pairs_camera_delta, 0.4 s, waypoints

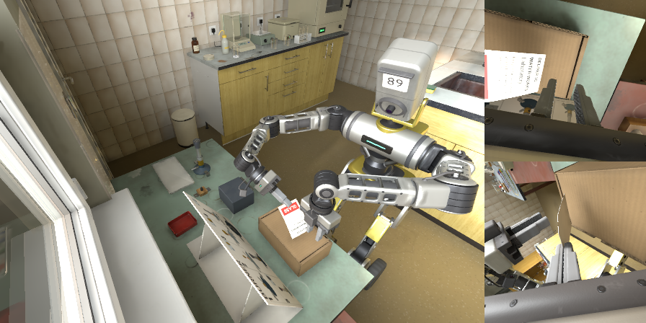R 154 144 844, 70 70 -12, -21 37 90, 0. L 227 223 771, 4 78 62, 54 51 -67, 28. Base. Camera 831, -4 -78 -63

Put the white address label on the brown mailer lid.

R: position x=+6 y=+10 z=-6 rotation rx=-0.8 ry=-3.6 rz=-2.6 grip=-1 | L: position x=+0 y=+0 z=+0 | base forward=+0 left=+0 turn_left=+0.0
